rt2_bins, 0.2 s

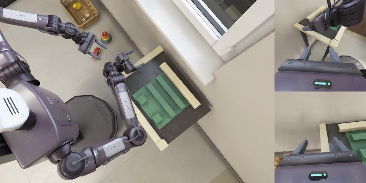R 587 73 87, 83 3 -55, 3 -100 0, 90. L 436 199 126, 40 -71 -58, -87 -49 0, 62. Base. Camera 380 -235 1193, 9 13 -99, 82 -57 0

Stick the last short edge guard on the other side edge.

0 128 128 128 128 128 128 47 128 128 128 128 128 128 111 128 125 122
